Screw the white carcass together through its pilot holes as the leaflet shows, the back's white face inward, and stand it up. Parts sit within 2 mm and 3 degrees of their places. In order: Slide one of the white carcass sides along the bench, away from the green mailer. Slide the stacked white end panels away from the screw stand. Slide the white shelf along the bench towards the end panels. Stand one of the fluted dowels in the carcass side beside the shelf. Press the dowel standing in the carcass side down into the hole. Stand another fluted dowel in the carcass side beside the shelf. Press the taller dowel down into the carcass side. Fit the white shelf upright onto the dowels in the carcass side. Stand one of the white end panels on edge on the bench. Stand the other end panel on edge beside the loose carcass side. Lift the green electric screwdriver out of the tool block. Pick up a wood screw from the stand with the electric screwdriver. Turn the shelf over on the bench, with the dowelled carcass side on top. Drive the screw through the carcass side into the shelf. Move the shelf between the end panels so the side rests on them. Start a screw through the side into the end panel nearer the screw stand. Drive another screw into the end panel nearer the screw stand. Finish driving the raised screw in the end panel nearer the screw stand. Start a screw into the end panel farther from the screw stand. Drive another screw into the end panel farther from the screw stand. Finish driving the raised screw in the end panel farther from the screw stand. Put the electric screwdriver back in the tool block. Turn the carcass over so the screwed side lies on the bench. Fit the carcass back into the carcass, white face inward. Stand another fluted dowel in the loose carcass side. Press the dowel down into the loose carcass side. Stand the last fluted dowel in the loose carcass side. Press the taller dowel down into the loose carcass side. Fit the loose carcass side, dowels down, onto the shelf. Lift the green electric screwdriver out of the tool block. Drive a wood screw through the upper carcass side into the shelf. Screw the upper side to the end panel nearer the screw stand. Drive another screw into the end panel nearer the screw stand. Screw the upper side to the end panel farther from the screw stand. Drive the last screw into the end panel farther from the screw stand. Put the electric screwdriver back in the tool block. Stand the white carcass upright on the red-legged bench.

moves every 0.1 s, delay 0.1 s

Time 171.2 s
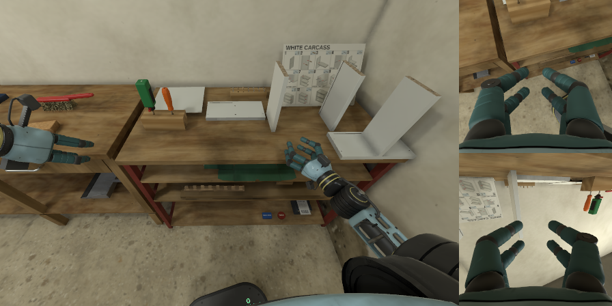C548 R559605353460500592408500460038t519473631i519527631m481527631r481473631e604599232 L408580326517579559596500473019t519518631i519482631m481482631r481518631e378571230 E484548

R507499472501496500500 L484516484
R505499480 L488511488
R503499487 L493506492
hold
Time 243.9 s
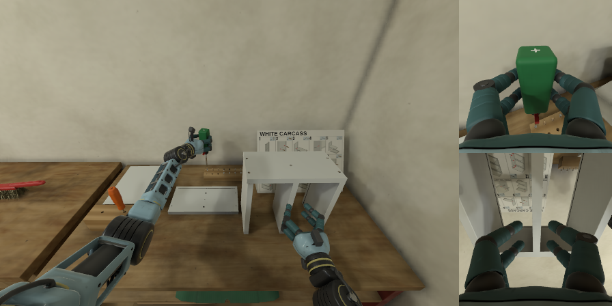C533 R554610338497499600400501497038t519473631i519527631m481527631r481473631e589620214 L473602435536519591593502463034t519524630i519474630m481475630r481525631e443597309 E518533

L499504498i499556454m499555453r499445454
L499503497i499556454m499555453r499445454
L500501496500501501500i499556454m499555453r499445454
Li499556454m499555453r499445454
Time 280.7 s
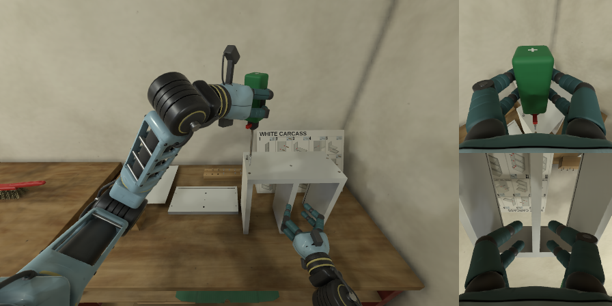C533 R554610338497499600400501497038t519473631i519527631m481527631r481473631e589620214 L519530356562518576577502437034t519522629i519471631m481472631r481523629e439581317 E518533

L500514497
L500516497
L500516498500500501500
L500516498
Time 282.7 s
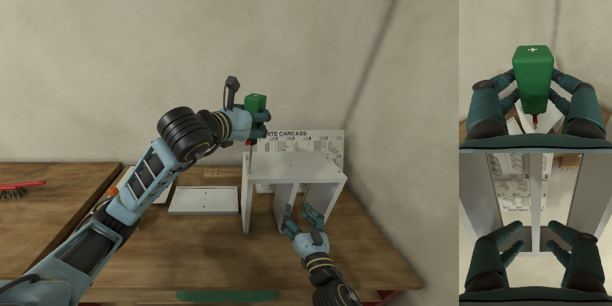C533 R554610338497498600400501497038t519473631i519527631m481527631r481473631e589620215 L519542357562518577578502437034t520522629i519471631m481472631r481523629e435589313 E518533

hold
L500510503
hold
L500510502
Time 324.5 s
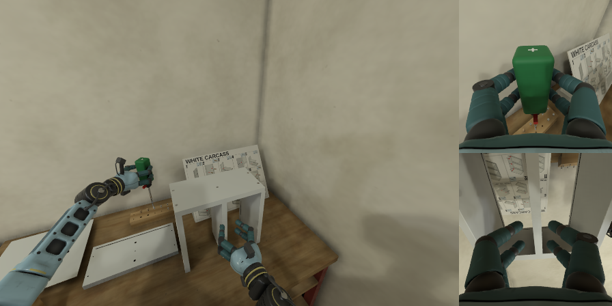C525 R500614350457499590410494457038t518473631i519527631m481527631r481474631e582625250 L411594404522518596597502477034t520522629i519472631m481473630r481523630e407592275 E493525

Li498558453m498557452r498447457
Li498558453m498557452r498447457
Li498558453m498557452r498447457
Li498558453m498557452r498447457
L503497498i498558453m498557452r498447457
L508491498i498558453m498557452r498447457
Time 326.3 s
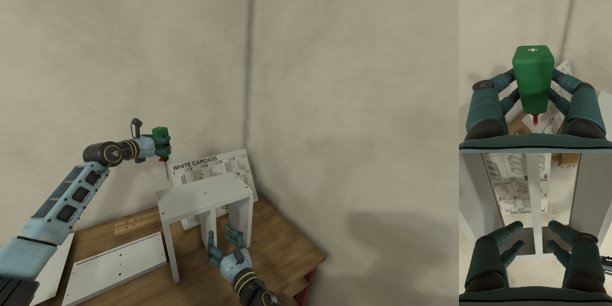C524 R495614350453499588412494453038t518473631i519527631m481527631r481474631e581626254 L443554406535518592593502464034t520522629i519472631m481473630r481523630e414576284 E490524

Re502498504 L576455495500506501500i498558453m498557452r497447457
L578460491501505500500i498558453m498557452r497447457
L580463487501505500500i498558453m498557452r497447457
L580467484501505500500i498558453m498557452r497447457
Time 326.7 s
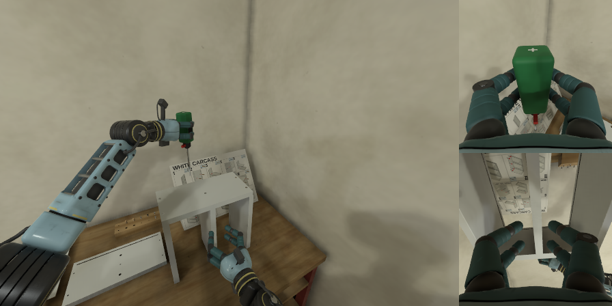C524 R495614350453499588412494453038t518473631i519527631m481527631r481474631e581625254 L466541405541519590591502458034t520522629i519472631m481473630r481523630e425568289 E490524

L579469481i498558453m498557452r497447457
L575473480500503500500i498558453m498557452r497447457
L569478480500503500500i498558453m498557452r497447457
L557485482i498558453m498557452r497447457
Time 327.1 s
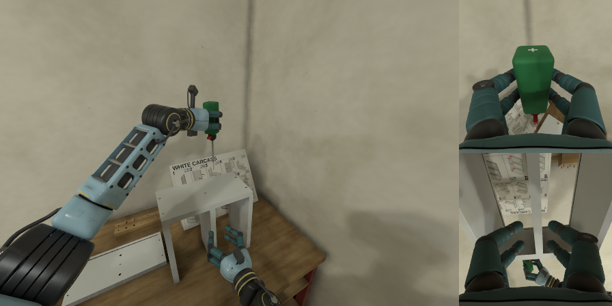C524 R495614350453499588412494453038t518473631i519527631m481527631r481474631e581625254 L491532400544518588589502455034t520522629i519472631m481473630r481523630e436561292 E490524

L544492485i498558453m498557452r497447457
L528500490i498558453m498557452r497447457
L516505493501501500500i498558453m498557452r497447457
L507508495i498558453m498557452r497447457
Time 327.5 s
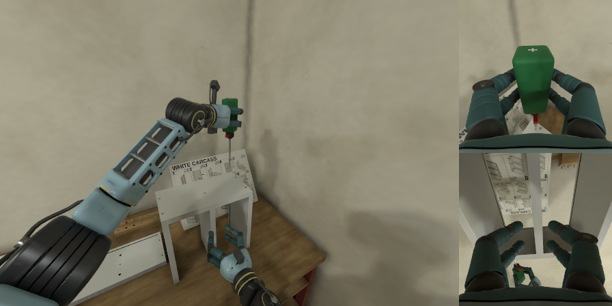C524 R495614350453499588412493453038t518473631i519527631m481527631r481474631e580625254 L504530396545519587589502454034t520522629i519472631m481473630r481523630e443558292 E490524

L502508497i498558453m498557452r497447457
Li498558453m498557452r497447457
Li497558453m498557452r497447457
Li497558453m498557452r497447457
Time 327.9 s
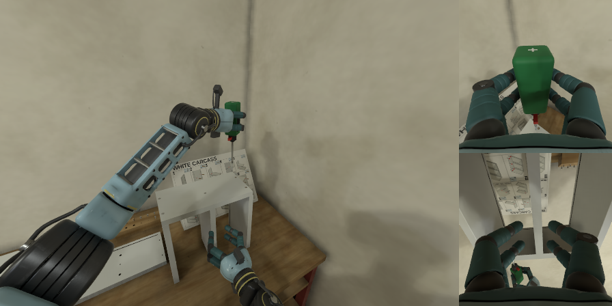C524 R495614350453499588412493453038t518473631i519527631m481527631r481474631e581625254 L506533396546518587588503453034t520522629i519472631m481473630r481523630e443560292 E490524

Li497558453m498557452r497447457
L499499497i497558453m498557452r497447457
Li497558453m498557452r497447457
Li497558453m498557452r497447457
Li497558453m498557452r497447457
L501501499i497558453m498557452r497447457
L503503500i497558453m498557452r497447457
L505505501499500500500i497558453m497557452r497447457
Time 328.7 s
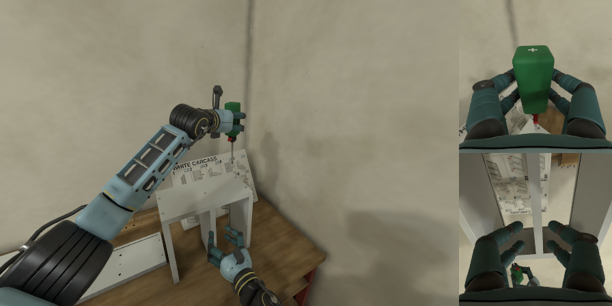C524 R495614350453499588412493453038t518473631i519527631m481527631r481474631e581625254 L506533396546518587588503453034t520522629i519472631m481473630r481523630e443561292 E490524

L507506501i497558453m497557452r497447457
L507507501i497558453m497557452r497447457
L506507501i497558453m497557452r497447457
L504508500i497558453m497557452r497447457
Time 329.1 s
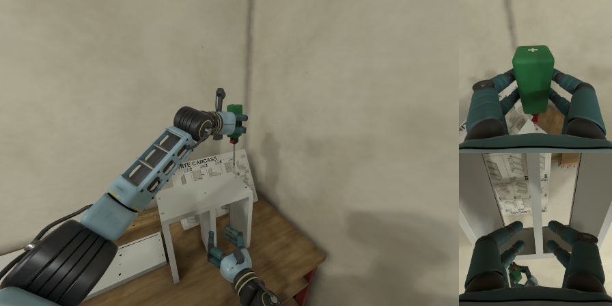C524 R495614350453499588412493453038t518473631i519527631m481527631r481474631e581625254 L508535397546519587588502453034t520522629i519472631m481473630r481523630e445560292 E490524

L502509499i497558453m497557452r497447457
L500511498i497558453m497557452r497447457
L499511498i497558453m497557452r497447457e502512499
L499512498i497558453m497557452r497447457e501512499
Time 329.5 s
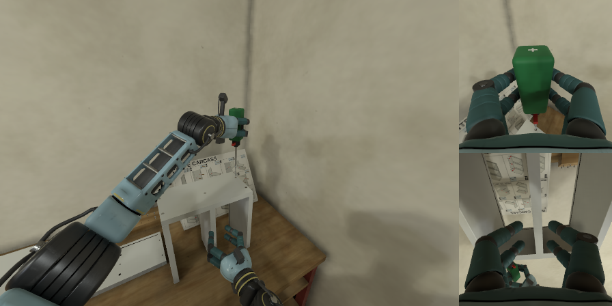C524 R495614350453499588412493453038t518473631i519527631m481527631r481474631e581625254 L509538397546519587588502453034t520522629i519472631m481473630r481523630e446562292 E490524

L500511498i497558453m497557452r497447457
L499508498i497558453m497557452r497447457
L499508499i497558453m497557452r497447457
Li497558453m497557452r497447457
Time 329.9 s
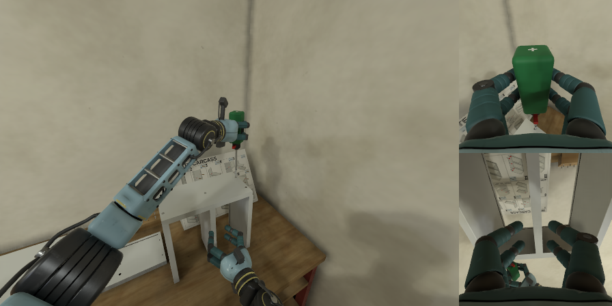C524 R495614350453499588412494453038t518473631i519527631m481527631r481474631e581625255 L509540397546518587588502453034t520522629i519472631m481473630r481524630e446565293 E490524

Li497558453m497557452r497447457
Li497558453m497557452r497447457
Li497558453m497557452r497447457
Li497558453m497557452r497447457
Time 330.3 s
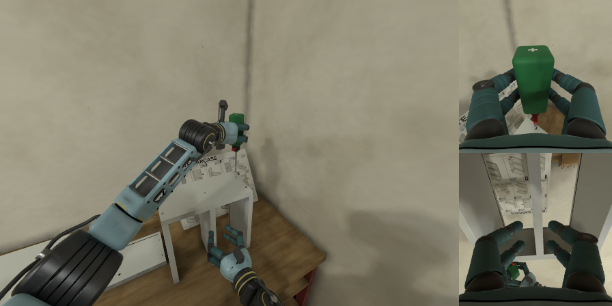C524 R495614350453499588412493453038t518473631i519527631m481527631r481474631e581625254 L509543397546519587588502453034t520522629i519472631m481473630r481523630e446565291 E490524

Li497558453m497557452r497447457
L498499498i497558453m497557452r497447457
L497499498i497558453m497557452r497447457
L497499497i497558453m497557452r497447457
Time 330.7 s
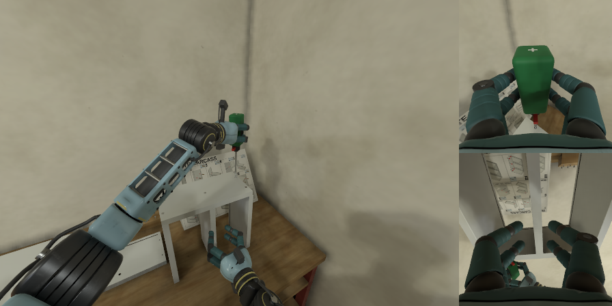C524 R495614350453499588412493453038t518473631i519527631m481527631r481474631e581625254 L509543397546519587588502453034t520522629i519472631m481473630r481523630e446565292 E490524

Li497558453m497557452r497447457
Li497558453m497557452r497447457
Li497558453m497557452r497447457
Li497558453m497557452r497447457
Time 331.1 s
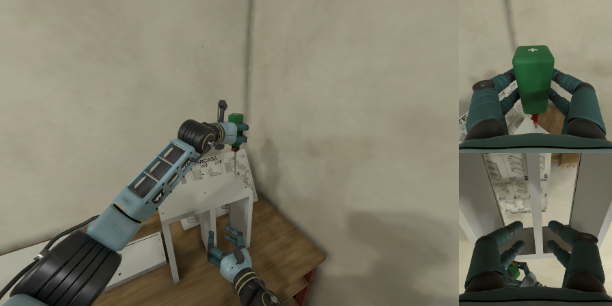C524 R495614350453499588412493453038t518473631i519527631m481527631r481474631e581625254 L509543397546519587588502453034t520522629i519472631m481473630r481523630e445566292 E490524

Li497558453m497557452r497447457
L499501498i497558453m497557452r497447457
L499505498i497558453m497557452r497447457
L499508498i497558453m497557452r497447457
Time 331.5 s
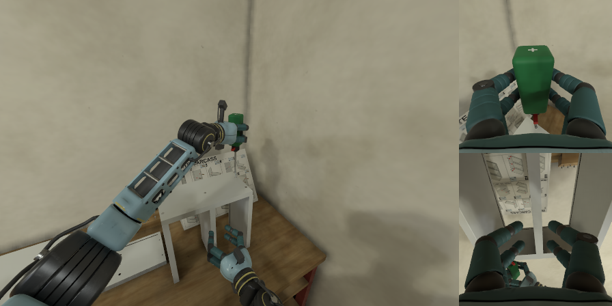C524 R495614350453499588412493453038t518473631i519527631m481527631r481474631e581625254 L509543397546519587588502453034t520522629i519472631m481473630r481523630e445566292 E490524

L499510499i497558453m497557452r497447457
L499510501i497558453m497557452r497447457
L498510501i497558453m497557452r497447457
L498512502i497558453m497557452r497447457
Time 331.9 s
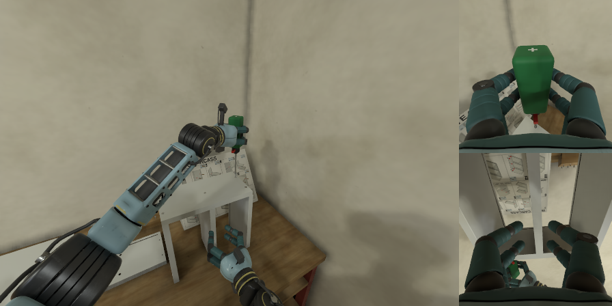C524 R495614350453499588412494453038t518473631i519527631m481527631r481474631e581625255 L509544398546518587588502453034t520522629i519472631m481473630r481523630e445567292 E490524

Li497558453m497557452r497447457
L499511503i497558453m497557452r497447457
L499511503m500557453r500447455
L499512503
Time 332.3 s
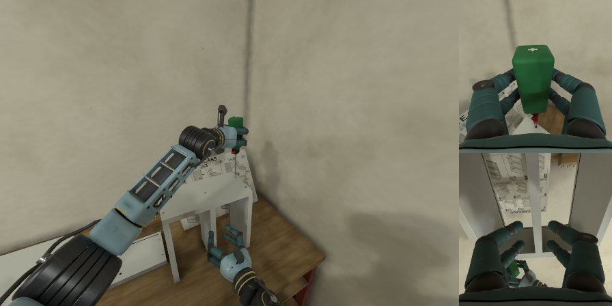C524 R495614351453499588412494453038t518473631i519527631m481527631r481474631e581625256 L509545398546517587588502453034t520522629i519472631m481473630r481524630e445568293 E490524

hold
L499511502
L499508501
L499505500
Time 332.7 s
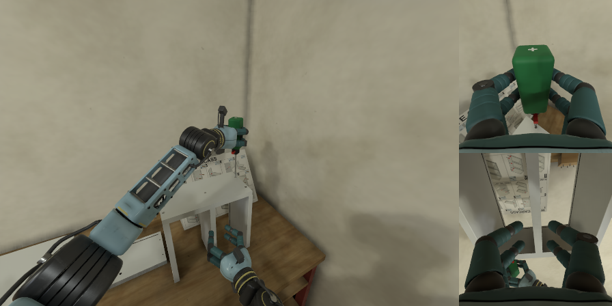C524 R495614351453499588412494453038t518473631i519527631m481527631r481474631e581626256 L509546399546517587588503453034t520522629i519472631m481473630r481523630e445568293 E490524

L499502499
L499500499498500500500
L498500498
hold
